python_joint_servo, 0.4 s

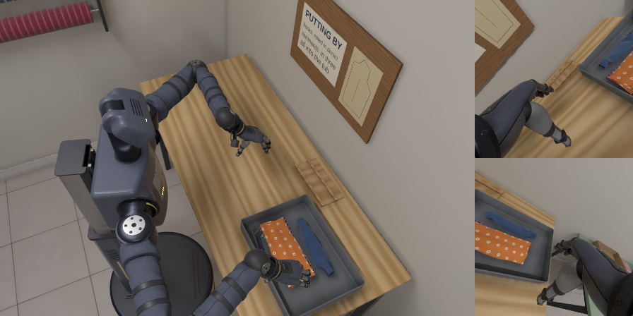R joints 89 79 -86 121 66 -64 44, 501 -336 242, 0 0 -100, 100 4 0, 96, tips 15 -12 123, 21 106 124, 4 106 125, -13 107 122, -28 105 102. L joints 86 55 -82 132 55 -87 79, 470 175 241, 0 -1 -100, -100 -4 0, 96, tips 15 12 123, 21 -104 125, 4 -106 125, -13 -107 122, -28 -104 102. Torso joints 701. Base. Camera 286 -742 1414, 8 60 -79, 99 -12 1
right.servo_j([1.558, 1.384, -1.505, 2.108, 1.158, -1.125, 0.775])
right.gripper.move(0.096)
right.move_thumb(0.015, -0.012, 0.123)
right.move_index(0.021, 0.106, 0.124)
right.move_middle(0.004, 0.106, 0.125)
right.move_ring(-0.013, 0.107, 0.122)
right.move_little(-0.028, 0.105, 0.102)
left.servo_j([1.496, 0.960, -1.431, 2.306, 0.957, -1.520, 1.371])
left.gripper.move(0.096)
left.move_thumb(0.015, 0.012, 0.123)
left.move_index(0.021, -0.104, 0.125)
left.move_middle(0.004, -0.106, 0.125)
left.move_ring(-0.013, -0.107, 0.122)
left.move_little(-0.028, -0.104, 0.102)
torso.move(0.701)
base.move(0.000, 0.000, 0.000)

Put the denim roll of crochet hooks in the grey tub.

right.servo_j([1.557, 1.449, -1.491, 2.180, 1.163, -1.152, 0.798])
right.move_little(-0.028, 0.104, 0.102)
left.servo_j([1.530, 1.063, -1.456, 2.383, 0.980, -1.490, 1.346])
left.move_thumb(0.016, 0.012, 0.124)
left.move_index(0.021, -0.106, 0.124)
left.move_ring(-0.012, -0.106, 0.122)
torso.move(0.699)
